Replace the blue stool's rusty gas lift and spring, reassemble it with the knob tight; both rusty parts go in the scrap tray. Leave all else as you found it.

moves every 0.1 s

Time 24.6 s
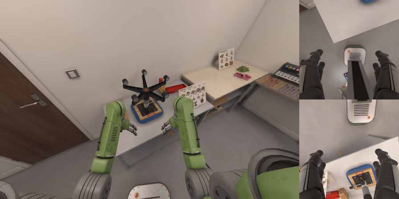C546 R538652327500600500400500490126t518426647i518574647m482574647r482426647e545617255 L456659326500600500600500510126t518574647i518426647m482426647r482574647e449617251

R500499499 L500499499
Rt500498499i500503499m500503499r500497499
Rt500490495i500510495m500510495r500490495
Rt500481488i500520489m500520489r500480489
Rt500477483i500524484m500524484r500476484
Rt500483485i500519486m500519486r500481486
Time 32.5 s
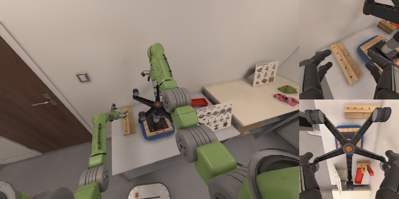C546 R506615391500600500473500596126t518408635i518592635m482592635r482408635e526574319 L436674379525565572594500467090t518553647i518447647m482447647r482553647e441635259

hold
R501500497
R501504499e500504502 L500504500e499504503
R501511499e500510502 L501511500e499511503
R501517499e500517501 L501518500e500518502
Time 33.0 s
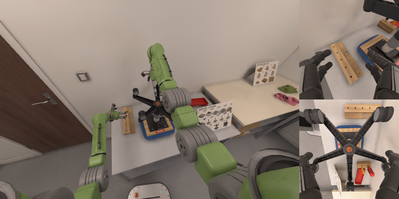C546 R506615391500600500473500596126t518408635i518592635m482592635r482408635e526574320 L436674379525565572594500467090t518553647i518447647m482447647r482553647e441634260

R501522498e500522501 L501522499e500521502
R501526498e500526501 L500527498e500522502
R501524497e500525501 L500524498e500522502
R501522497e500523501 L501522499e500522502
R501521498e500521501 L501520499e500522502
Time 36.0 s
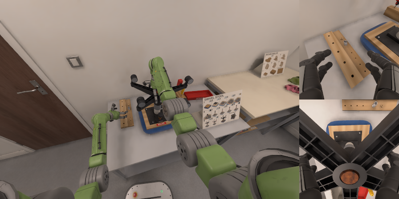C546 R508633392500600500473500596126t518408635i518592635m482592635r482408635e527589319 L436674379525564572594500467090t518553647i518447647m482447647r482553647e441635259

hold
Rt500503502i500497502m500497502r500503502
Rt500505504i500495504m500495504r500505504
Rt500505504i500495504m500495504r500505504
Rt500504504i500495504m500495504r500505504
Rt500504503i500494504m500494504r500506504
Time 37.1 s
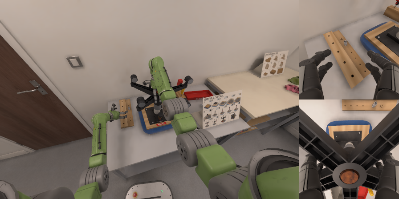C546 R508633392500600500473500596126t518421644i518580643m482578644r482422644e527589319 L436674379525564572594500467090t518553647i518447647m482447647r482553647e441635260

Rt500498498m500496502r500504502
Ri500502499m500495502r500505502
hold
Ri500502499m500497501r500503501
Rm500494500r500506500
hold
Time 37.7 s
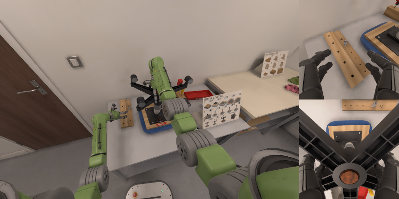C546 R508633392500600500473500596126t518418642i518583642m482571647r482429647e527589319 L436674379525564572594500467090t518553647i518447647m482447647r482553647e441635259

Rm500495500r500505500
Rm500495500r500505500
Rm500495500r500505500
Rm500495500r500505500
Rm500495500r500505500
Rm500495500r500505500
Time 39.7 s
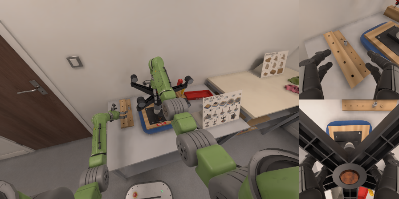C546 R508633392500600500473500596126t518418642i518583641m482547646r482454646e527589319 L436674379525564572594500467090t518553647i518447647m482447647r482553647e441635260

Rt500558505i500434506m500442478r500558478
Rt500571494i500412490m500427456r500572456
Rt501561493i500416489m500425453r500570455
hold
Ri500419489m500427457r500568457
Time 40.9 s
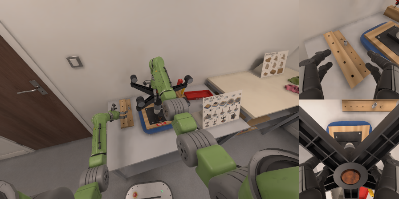C546 R508633391499600499473500596118t517436645i518570644m482546646r482460646e527589319 L436674379525565572594500467090t518553647i518447647m482447647r482553647e441635259

R501479499t501558494r500567460
R501468499i499420489
R500460498
R500456496
R501461496i499420490r499568460
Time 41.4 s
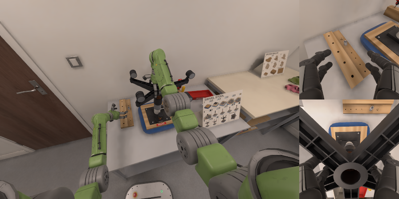C546 R508620391499600499473500596118t516436645i518570644m482546646r482460646e527580319 L436674379525565572594500467090t518553647i518447647m482447647r482553647e441635258

R505471497e501476500 L501498499e499500503
R516484496e507484497 L509496499502502499500e501501501
R529489495t502557494i499420490m499427458r499568460e514492496 L520493499505504498500
R543493493501501499500i499421490m499427458r499568459e521499494 L533489498508507497500
R551494491i499421490m499427458r499568459e525500492 L543485497510510496500
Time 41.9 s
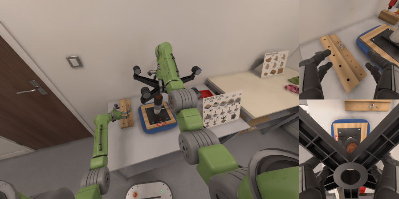C546 R519614390499600500473500596118t516436645i518570644m482546646r482460646e533574317 L444671379531559574592500462090t518553647i518447647m482447647r482553647e442636256

R555495491500502498500i498421490m499427458r499568460e526499492 L550482495511511495500
R554496491500503498500i498421491m499427459r499568461e525500494 L553482494512512494500e504504496
R553497492500504498500i498421490m499427458r499568460e525500495 L553481494512512493500e507502495
R552497492500505498500i498421491m499427459r499568460e525502495 L553481493511512492500e503500500
R552498491500505498500i498421491m499427459r499569460e524502496 L553482492510512492500e506503498
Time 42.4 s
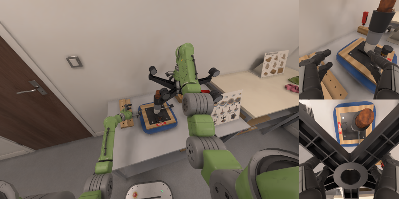C546 R547614387498600500479500598118t516436645i518570644m482546646r482460646e547576313 L471661377552540576582500443090t518553647i518447647m482447647r482553647e446638252

R552497491501506498500t503556495i498421491m499427459r499568460e524501496 L553482492510511492500e503502501
R553496491501507498500i498421491m499427459r499569460 L550484493509510492500
R553495491500508498500i498421491m498427459r498568461 L544486495508509493500
R552496491500509498500i498422491m498427459r498568462 L533492499506506495500
R551496491500510498500i498422491m498427459r498568462e524497498 L522496503503504497500
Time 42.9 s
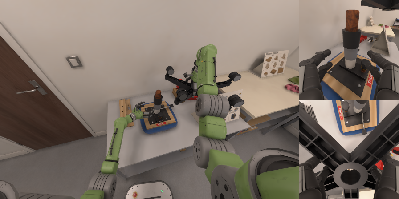C546 R572615384498600499490500599118t517436645i518570644m482546646r482460646e560576311 L494654375567523571573500431090t518553647i518447647m482447647r482553647e448639254

R551495491501511498500i497422491m498427459r498568462e524494499 L510499502
R551494490501513498500i497422491m498427459r498568462e525495499
R551493489500514498500i497422491m498427459r498568462e525495500
R551493489500516497500i497422491m498427459r498568462e526492502 L498498498
R550492490500518497500i497422491m498427459r498568462
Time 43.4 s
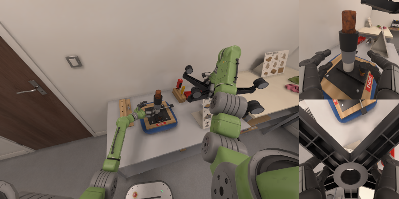C546 R603615379498600499516501599118t517436645i518570644m482546646r482460646e575574311 L499653376569521570571500430090t518553647i518447647m482447647r482553647e449639255

R546491490501519498500t502555495i497422491m498427459r498568462
R536491491501518498500i497423491m498427459r498568462
R524491493501514497500i497423491m498426459r498568462
R511492496500508497500i497423491m498426459r498568462
R501492497i497423491m498426459r498568462
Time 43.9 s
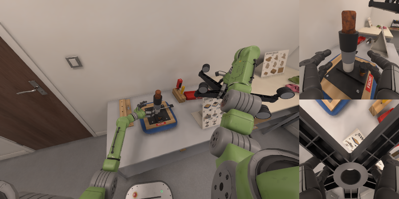C546 R620614377498600500543501591118t517436645i518570644m482546646r482460646e584572311 L498654377569521570571500430090t518553647i518447647m482447647r482553647e448639255

Ri497423491m498426459r498568462
Ri497423491m498426459r498568462
R498494498500500497500i496423491m498426459r498568462
Ri496423491m498426459r498568462
Ri496423492m498426459r497568462 L498498497
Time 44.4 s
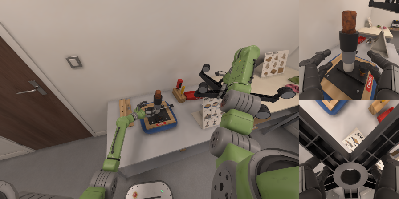C546 R620614377500600500543500590118t517436645i518570644m482546646r482460646e584572311 L498654376569521570571500430090t518553647i518447647m482447647r482553647e448639255

R498494497i496424492m498426459r497568462 L497498497
Ri496424492m497426459r497568462
Ri496424492m497426459r497568462
Ri496424492m497426459r497568462
R498494497499500498500i496424492m497426459r497568462
Ri496424492m497426459r497568462 L501499501
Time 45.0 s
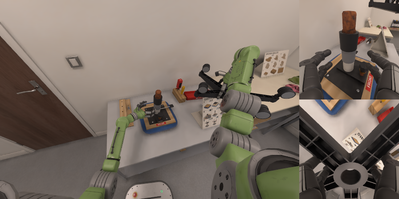C546 R621614377500600500543500590118t517436645i518570644m482546646r482460646e584572311 L498653376569521570571500430090t518553647i518447647m482447647r482553647e448639255

Ri496424492m497426459r497568462 L506501506501500500500
Ri496424492m497426459r497568462 L511503512
Ri496424492m497426459r497568462 L516504518
Ri495424492m497426459r497568462 L519504521
Ri495425492m497426459r497569462 L521504521
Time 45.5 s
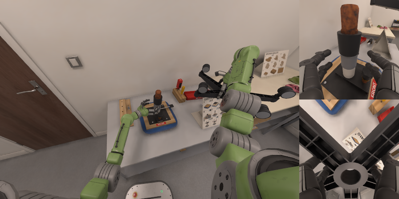C546 R621614377500600500543500590118t517436645i518570644m482546646r482460646e584572311 L505656384569521570571500430090t518553647i518447647m482447647r482553647e451637264

Ri495425492m497426459r497569463 L519503519
Ri495425492m497426459r497569463 L516502516
Ri495425492m497426459r497569462 L512502512
Ri495425492m497426459r497569462 L509501508
Ri495425492m497426459r497569462 L505500504
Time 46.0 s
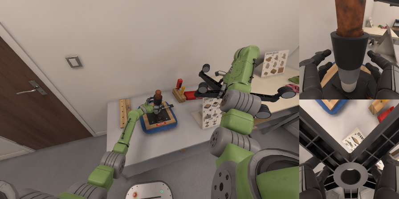C546 R620614376500600500543500590118t517436645i518570644m482546646r482460646e583572311 L514658393569521570571500430090t518553647i518447647m482447647r482553647e455634273

Ri495425492m497426459r497569462 L501499501
Ri495425492m497426459r497569462 L499498499
Ri495425492m497426459r497569462
Ri495426492m496426459r497569462
Ri494426492m496426459r497569462
Ri494426492m496426459r497569462
Ri494426493m496426460r497569463 L498498498
Ri494426493m496426460r497569463
Ri494426493m496425459r497569462
Ri494426493m496425459r497569462
Ri494426493m496425459r497569462
Ri494426493m496425459r497569462 Lt500496500i500502500m500502500r500498500
Ri494427493m496425459r497569462 Lt500493500i500505500m500505500r500495500
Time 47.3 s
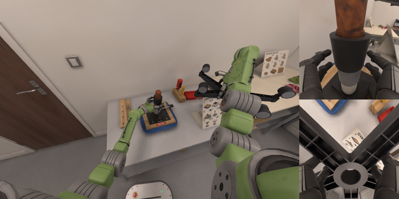C546 R620614376500600500543500590118t517436645i518570644m482546646r482460646e584572311 L514658394569521570571500430087t518551647i518448647m482448647r482552646e455633274

Ri494427493m496425459r497569462 Lt500494500i500505500m500505500r500495500
Ri494427493m496425459r497569462 Lt500498500i500505500m500505500r500495500
Ri494427493m496425459r497569462 Li500505500m500505500r500495500
Ri493427493m496425459r497569462 Lt500499500i500505500m500505500r500495500
Ri493427493m496425459r497569462 Lt500498500i500505500m500505500r500495500
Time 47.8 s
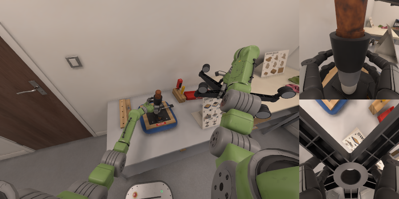C546 R620614376500600500543500590118t517436645i518570644m482546646r482460646e584572311 L514658394569521570571500430075t518547647i518455646m482455646r482545646e455633274

Ri493427493m496425459r497569462 Lt500497500i500505500m500505500r500495500
Ri493427493m496425459r497569462 Lt500497500i500505500m500505500r500495500
Ri493428493m496425459r497569462 Lt500496500i500505500m500505500r500495500
Ri493428494m496425460r497569462 Lt500495500i500501500m500505500r500495500
Ri493428494m496425460r497569462 Lt500501500m500505500r500500501
Ri493428494m496425460r497569462 Lt500498500i500504500m500503500r500496500
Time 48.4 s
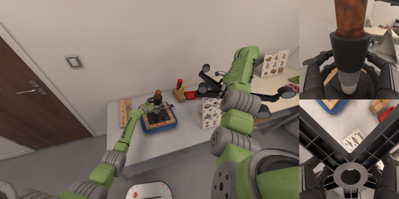C546 R620614376500600500543500590118t517436645i518570644m482546646r482460646e583572311 L514658394569521570571500430069t518543647i518458647m482462647r482540647e455633274

Ri493428494m496425460r497569462 Lt500492499i500514498m500511498r500488498
Ri493428494m496425460r497569462 Lt500485498i500521497m500518497r500479496
Ri493428494m496425460r497569462 Lt500484498i500522496m500521496r500478496
Ri493428494m496425460r497569462 L498497498
Ri493428494m496425460r497569462 L498492498
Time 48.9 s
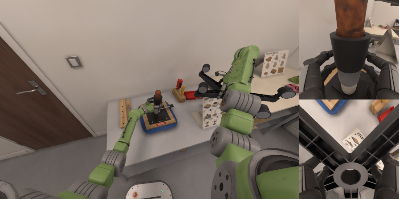C546 R620614376500600500543500590118t517436645i518570644m482546646r482460646e583572311 L514658394569521570571500430065t518542646i518461646m482463646r482539646e455633274

Ri493428494m496425460r497569462 L498485498
Ri493428494m496425460r497569462 L498473498
Ri493428494m496425460r497569462 L498462498
Ri493428494m496425460r497569462 L498453498
Ri493428494m496425460r497569462 L499449498
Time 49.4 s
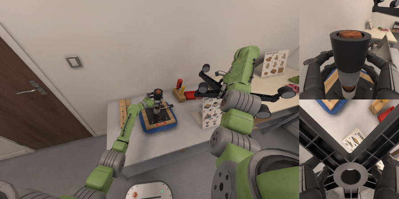C546 R620614376500600500543500590118t517436645i518570644m482546646r482460646e583572311 L514644394569521570571500430065t518542646i518461646m482463646r482539646e455630273

Ri493428494m496425460r497569462 L499446497
Ri493428494m496425460r497569462 L498446497
Ri493428494m496425460r497569462 L498445498
Ri493428494m496425460r497569462 L498447498
Ri493428494m496425460r497569462 L499450497
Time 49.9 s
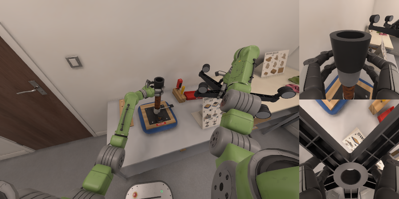C546 R620614376500600500543500590118t517436645i518570644m482546646r482460646e584572311 L514613394569521570571500430065t518542646i518461646m482463646r482538646e455622276

Ri493428494m496425460r497569462 L498454496e503486510
Ri493428494m496425460r497569462 L498465489500501500500e501492504
Ri493428494m496425460r497569462 L498478481500503500500e499498496
Ri493428494m496425460r497569462 L500494468500505500500e497507484
Ri493428494m496425460r497569462 L503508457500507499500e496515474
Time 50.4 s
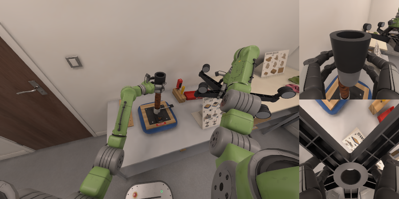C546 R620614376500600500543500590118t517436645i518570644m482546646r482460646e583572311 L515602384572521566568500427065t518542646i518461646m482463646r482538646e455620274

Ri493428494m496425460r497569462 L508523451500509499500e495520468
Ri493428494m496425460r497569462e499496503 L511532450501511500500e495522467
Ri493428494m496425460r497569462 L514540452501511500500
Ri493428494m496425460r497569462 L515543456500511500500
Ri493428494m496425460r497569462 L516547459500511500500
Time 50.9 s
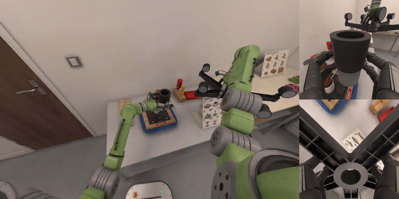C546 R620613377500600500543500590118t517436645i518570644m482546646r482460646e584571311 L522620360582521553554501416065t518542646i518461646m482463646r482538646e452630257

Ri493428494m496425460r497569462 L518549462500511500500
Ri493428494m496425460r497569462 L519551465500510499500
Ri493428494m496425460r497569462 L519552468500510499500
Ri493428494m496425460r497569462 L519553472500509500500
Ri493428494m496425460r497569462 L520554476500509500500
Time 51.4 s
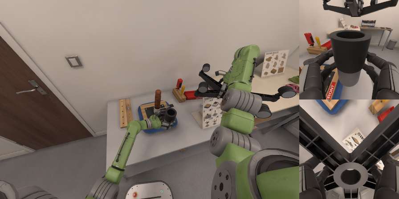C546 R620613377500600500543500590118t517436645i518570644m482546646r482460646e584571311 L533648344590521538539500408065t518542646i518461646m482463646r482538646e451638247

Ri493428494m496425460r497569462 L520555479500508500500
Ri493428494m496425460r497569462 L519556482500508500500
Ri493428494m496425460r497569462 L518557486500507500500
Ri493428494m496425460r497569462 L516556490500505500500
Ri493428494m496425460r497569462 L510550493500503500500
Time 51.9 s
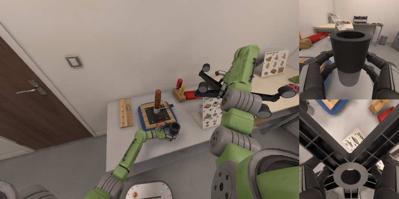C546 R620613377500600500543500590118t517436645i518570644m482546646r482460646e583571311 L543679337594521527528500404065t518542646i518461646m482463646r482538646e454642251

Ri493428494m496425460r497569462 L505541495
Ri493428494m496425460r497569462 L501531497
Ri493428494m496425460r497569462 L499523498
Ri493428494m496425460r497569462 L498516498
Ri493428494m496425460r497569462 L498511498
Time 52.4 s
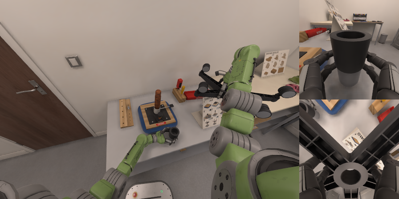C546 R620613377500600500543500590118t517436645i518570644m482546646r482460646e583571311 L544693336594521526527500404065t518542646i518461646m482463646r482538646e457643257

Ri493428494m496425460r497569462 L499505499
Ri493428494m496425460r497569462
Ri493428494m496425460r497569462
Ri493428494m496425460r497569462
Ri493428494m496425460r497569462 Lt500488499i500517498m500516497r500483497
Ri493428494m496425460r497569462 Lt500496500i500507500m500506500r500493500
Ri493428494m496425460r497569462 Lt500501500i500499500m500499500r500501500
